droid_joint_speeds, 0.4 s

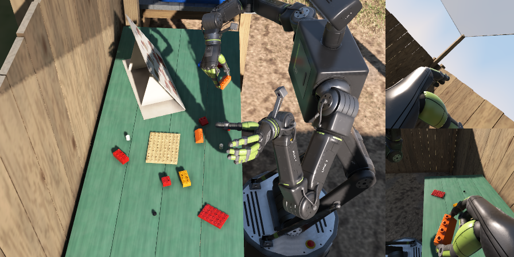R joints 65 59 -61 119 109 -63 7, 354 -107 305, -42 30 -86, 58 82 0, 38, tips 15 10 124, 16 82 125, 6 45 62, -10 43 56, -22 42 51. L joints 29 42 15 138 -14 -76 105, 433 446 622, 98 9 16, 14 -92 -35, 96, tips 15 12 123, 21 -106 124, 4 -106 125, -13 -107 122, -28 -104 102. Torso joints 455. Base. Camera 589 1215 1512, -6 -67 -74, -100 8 2

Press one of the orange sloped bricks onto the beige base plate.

[-0.01, 0.01, 0.01, 0.01, 0.01, 0.02, -0.02, 0.76, 0.000, 0.000, 0.000, 0.000, 0.000, 0.000, 0.000, 0.000, 0.000, 0.000, 0.000, 0.000, 0.000, 0.000, 0.000, 0.00, 0.00, 0.00, 0.01, 0.00, -0.01, 0.00, 0.00, 0.000, 0.000, 0.000, 0.000, 0.000, 0.000, 0.000, 0.000, 0.000, 0.000, 0.000, 0.000, 0.000, 0.000, 0.000, 0.000, 0.108, 0.233, -0.072]
